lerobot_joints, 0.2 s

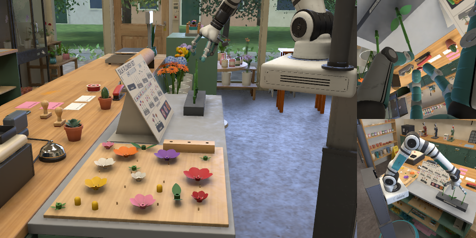R joints 33 26 107 46 36 -89, 615 -234 252, 50 18 -85, 79 31 53, 25, tips 0 -21 147, 111 -36 131, 12 17 147, -12 17 146, -113 -37 129. Torso joints 822. Base. Camera -220 1408 484, 47 -83 -29, -87 -50 1
{"j1.pos": 33.0, "j2.pos": 25.5, "j3.pos": 107.0, "j4.pos": 45.7, "j5.pos": 35.9, "j6.pos": -89.1, "grip.pos": 16, "thumb_x.pos": 0.0, "thumb_y.pos": -20.8, "thumb_z.pos": 146.7, "index_x.pos": 111.2, "index_y.pos": -35.9, "index_z.pos": 130.8, "middle_x.pos": 11.9, "middle_y.pos": 16.7, "middle_z.pos": 146.7, "ring_x.pos": -12.4, "ring_y.pos": 16.8, "ring_z.pos": 146.5, "little_x.pos": -113.0, "little_y.pos": -36.7, "little_z.pos": 129.0, "t1.pos": 821.7, "forward.pos": 0.0, "left.pos": 0.0, "turn_left.pos": 0.0}

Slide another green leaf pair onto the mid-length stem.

{"j1.pos": 31.2, "j2.pos": 21.3, "j3.pos": 112.1, "j4.pos": 45.0, "j5.pos": 33.8, "j6.pos": -85.8, "grip.pos": 17, "thumb_x.pos": 0.0, "thumb_y.pos": -20.8, "thumb_z.pos": 146.1, "index_x.pos": 112.9, "index_y.pos": -36.5, "index_z.pos": 129.0, "middle_x.pos": 12.1, "middle_y.pos": 17.0, "middle_z.pos": 146.8, "ring_x.pos": -11.9, "ring_y.pos": 17.1, "ring_z.pos": 146.7, "little_x.pos": -113.1, "little_y.pos": -36.4, "little_z.pos": 129.3, "t1.pos": 821.8, "forward.pos": -0.1, "left.pos": 0.0, "turn_left.pos": 0.0}
